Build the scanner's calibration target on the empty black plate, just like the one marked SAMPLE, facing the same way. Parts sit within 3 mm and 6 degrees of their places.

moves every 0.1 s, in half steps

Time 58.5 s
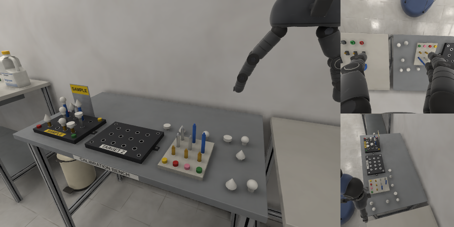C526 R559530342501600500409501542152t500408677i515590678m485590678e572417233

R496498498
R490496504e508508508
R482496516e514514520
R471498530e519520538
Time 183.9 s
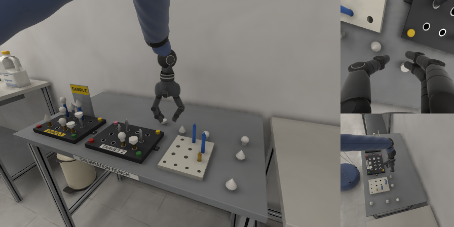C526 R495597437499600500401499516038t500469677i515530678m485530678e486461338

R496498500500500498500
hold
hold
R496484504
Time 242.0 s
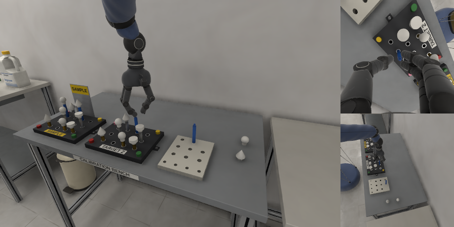C526 R466578421495600501410496457018t500479676i515519678m485520678e482448319

R590466474498500498500
R601482470498500496500e511510466
R601490470
R601496468500500496500
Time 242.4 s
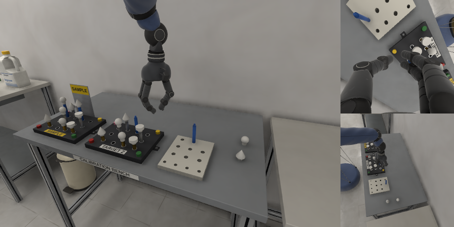C526 R487574415496600501410496457018t500479676i515519678m485520678e484449310

R601498468500500494500
R603504466498500494500
R599508468
R591514472498500496500
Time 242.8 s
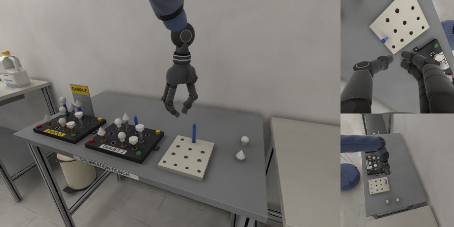C526 R510575408497600500410498457018t500479676i515519678m485520678e485451306

R578520475500500494500
R552524483
R528522488
R510516494
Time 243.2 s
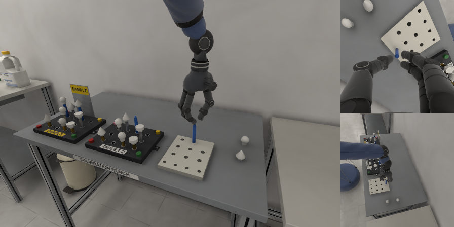C526 R523580404499600500410499457018t500479676i515519678m485520678e487454305

R500506498
R498500500
hold
hold
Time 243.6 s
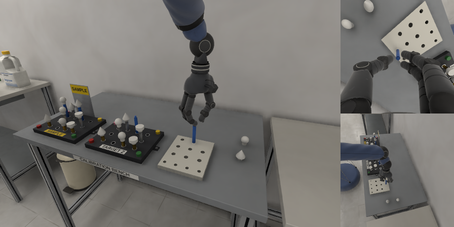C526 R523581404500600500410500457018t500479676i515519678m485520678e488455306

R496514500
R494532502
R494536500
R496532498t500504500i500497500m500496500e516528508
